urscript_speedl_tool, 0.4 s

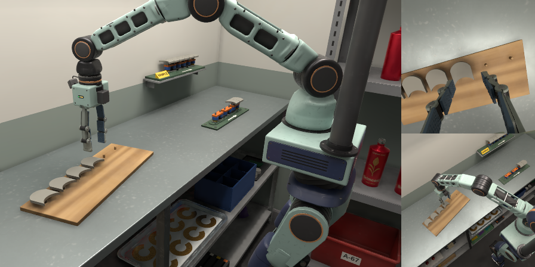R -303 434 949, 0 100 0, 32 0 95, 61. Base. Camera 531, 2 38 92, 100 -6 0

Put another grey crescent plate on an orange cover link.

speedl(in_tool([0.009, -0.030, 0.078, -0.01, 0.02, -0.01]), a=5)
rq_move(143)
set_base([0.000, 0.000, 0.000])
